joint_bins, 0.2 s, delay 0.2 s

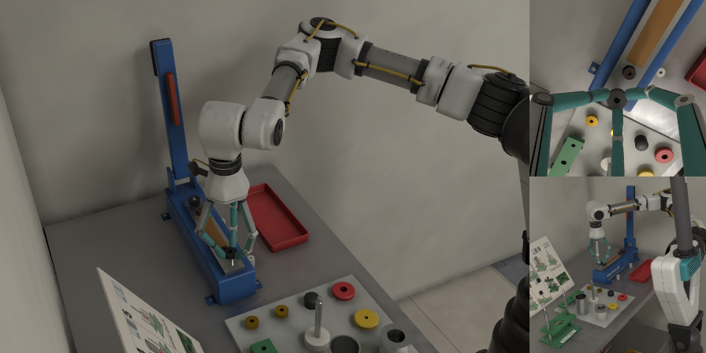R joints 113 53 -104 104 100 -87 -130, 608 -279 115, -1 0 -100, -100 1 1, 21, tips 0 -18 199, 14 8 199, -14 8 199. Torso joints 265. Base. Camera 916 564 918, -34 -75 -57, -91 42 -1

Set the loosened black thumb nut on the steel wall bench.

129 120 122 109 131 131 186 8 128 127 128 128 128 128 127 128 129 129 128 128 128
